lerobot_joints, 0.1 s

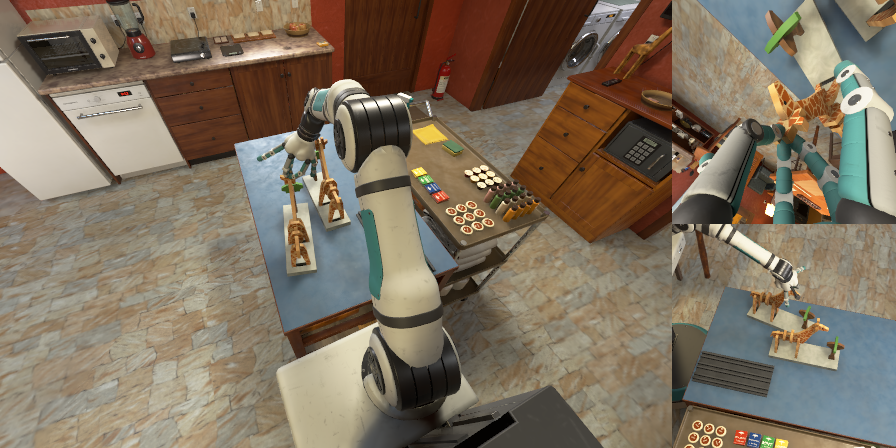R joints 9 41 75 -150 -64 -8, 723 8 324, 11 44 -89, -97 26 1, 5, tips 0 -10 145, 89 -29 145, 6 8 145, -6 8 145, -97 -32 142. Torso joints 839. Base. Camera 13 155 929, 57 -26 -78, -41 -91 0
{"j1.pos": 9.1, "j2.pos": 41.2, "j3.pos": 75.3, "j4.pos": -150.2, "j5.pos": -64.3, "j6.pos": -7.5, "grip.pos": 3, "thumb_x.pos": 0.0, "thumb_y.pos": -10.2, "thumb_z.pos": 145.3, "index_x.pos": 89.0, "index_y.pos": -28.9, "index_z.pos": 144.9, "middle_x.pos": 6.2, "middle_y.pos": 8.4, "middle_z.pos": 145.4, "ring_x.pos": -5.9, "ring_y.pos": 8.4, "ring_z.pos": 145.2, "little_x.pos": -97.4, "little_y.pos": -31.6, "little_z.pos": 141.7, "t1.pos": 838.6, "forward.pos": 0.0, "left.pos": 0.0, "turn_left.pos": 0.0}

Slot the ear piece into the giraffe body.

{"j1.pos": 9.1, "j2.pos": 41.5, "j3.pos": 75.5, "j4.pos": -150.0, "j5.pos": -63.8, "j6.pos": -7.8, "grip.pos": 12, "thumb_x.pos": 0.0, "thumb_y.pos": 19.6, "thumb_z.pos": 121.0, "index_x.pos": 89.0, "index_y.pos": -29.0, "index_z.pos": 144.9, "middle_x.pos": -3.9, "middle_y.pos": -17.4, "middle_z.pos": 125.4, "ring_x.pos": 5.1, "ring_y.pos": -16.5, "ring_z.pos": 124.3, "little_x.pos": -99.9, "little_y.pos": -32.6, "little_z.pos": 140.3, "t1.pos": 838.5, "forward.pos": -0.1, "left.pos": 0.0, "turn_left.pos": 0.0}
